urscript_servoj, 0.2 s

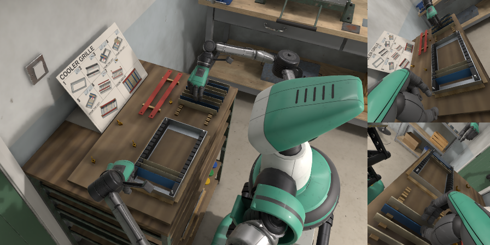R joints 87 76 -71 94 128 -84 -73, 462 -310 77, 0 10 -100, -1 100 10, 8, tips 15 35 124, 24 58 125, 6 58 125, -10 41 66, -22 39 59. L joints 125 73 -94 100 128 -78 -40, 471 257 200, 0 -6 -100, -33 94 -6, 12, tips 15 -28 124, 15 -66 126, 7 -44 74, -10 -40 66, -21 -39 60. Torso joints 201. Base. Camera 121 662 1080, 26 -60 -75, -91 -40 1
servoj([1.5246, 1.3298, -1.2377, 1.6326, 2.2366, -1.4677, -1.2790]) # right
rq_move(235) # right
set_thumb([0.015, 0.035, 0.124]) # right
set_index([0.024, 0.058, 0.125]) # right
set_middle([0.006, 0.058, 0.125]) # right
set_ring([-0.010, 0.041, 0.066]) # right
set_little([-0.022, 0.039, 0.059]) # right
servoj([2.1871, 1.2802, -1.6445, 1.7470, 2.2326, -1.3640, -0.7063]) # left
rq_move(222) # left
set_thumb([0.015, -0.028, 0.124]) # left
set_index([0.015, -0.066, 0.126]) # left
set_middle([0.007, -0.044, 0.074]) # left
set_ring([-0.010, -0.040, 0.066]) # left
set_little([-0.021, -0.039, 0.060]) # left
set_torso([0.201])
set_base([0.000, 0.000, 0.0000])

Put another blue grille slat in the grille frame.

servoj([1.5227, 1.3283, -1.2389, 1.6318, 2.2354, -1.4664, -1.2807]) # right
rq_move(236) # right
set_index([0.024, 0.057, 0.125]) # right
set_ring([-0.010, 0.041, 0.065]) # right
set_thumb([0.015, -0.027, 0.124]) # left
set_index([0.015, -0.066, 0.125]) # left
set_ring([-0.010, -0.041, 0.066]) # left
set_base([0.000, 0.000, 0.0002])
